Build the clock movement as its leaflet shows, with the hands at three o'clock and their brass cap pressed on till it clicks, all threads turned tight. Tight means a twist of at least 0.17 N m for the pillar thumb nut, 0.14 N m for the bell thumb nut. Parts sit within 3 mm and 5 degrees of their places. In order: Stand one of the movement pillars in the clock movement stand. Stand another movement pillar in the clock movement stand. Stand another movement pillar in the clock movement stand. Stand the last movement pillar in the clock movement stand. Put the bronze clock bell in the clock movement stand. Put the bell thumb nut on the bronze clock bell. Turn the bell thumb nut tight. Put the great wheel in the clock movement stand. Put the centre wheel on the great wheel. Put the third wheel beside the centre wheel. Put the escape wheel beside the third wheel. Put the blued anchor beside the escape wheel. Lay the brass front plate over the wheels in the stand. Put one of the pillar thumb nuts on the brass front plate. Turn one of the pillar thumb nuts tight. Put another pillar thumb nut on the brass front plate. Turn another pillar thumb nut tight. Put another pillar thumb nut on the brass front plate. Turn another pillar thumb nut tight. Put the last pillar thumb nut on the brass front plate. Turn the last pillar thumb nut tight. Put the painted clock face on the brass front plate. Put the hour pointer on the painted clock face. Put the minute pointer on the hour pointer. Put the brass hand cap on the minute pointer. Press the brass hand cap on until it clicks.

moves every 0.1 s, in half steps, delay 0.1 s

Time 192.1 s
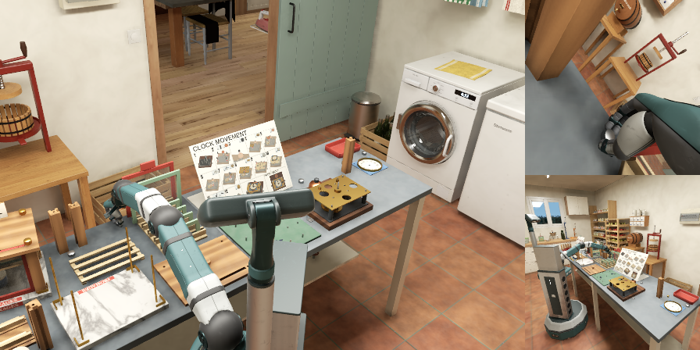C532 R371788628511599511428500569018t515529624i521562625m504563625e437715534

R500490500
R500492498
R504494493
R512476482
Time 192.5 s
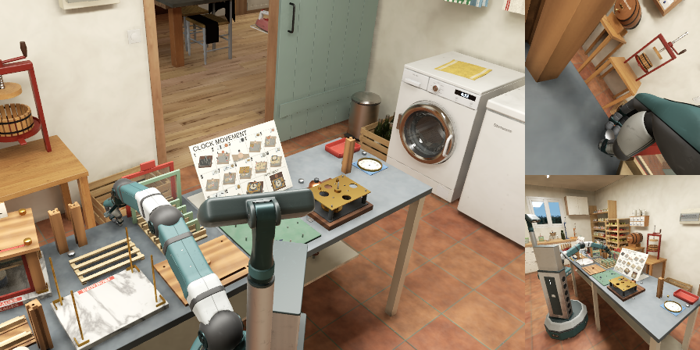C532 R371787628511599511428500569018t515529624i521562625m504563625e437715534

R521450470
R530426460t500507498
R534414452i500496499m500497499
R536408449500500500500t500508498
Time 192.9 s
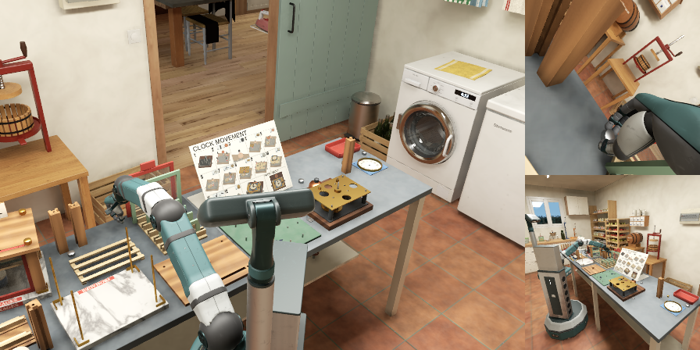C532 R375779622511599512428500569018t515529624i521562625m504563625e441705528

R536408449t500509498i499495499m500496499
R536408449
R536408449
R536408449
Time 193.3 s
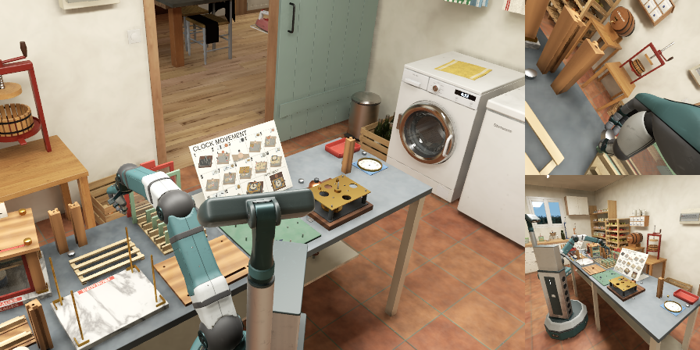C532 R382760612510599512428499569018t515530624i521562625m504563625e449690517

R536408449
R536408449
R536408451
R531420456
